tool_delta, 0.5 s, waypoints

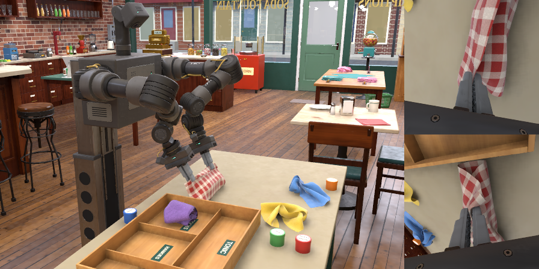R -45 559 1407, 48 88 -1, -82 45 35, 6. L 33 569 1562, 36 87 -33, -83 46 32, 2. Base. Camera 657, 0 26 96, 100 0 0

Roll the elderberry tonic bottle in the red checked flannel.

R504527522507500499494 L498519511507500502498 B500500500
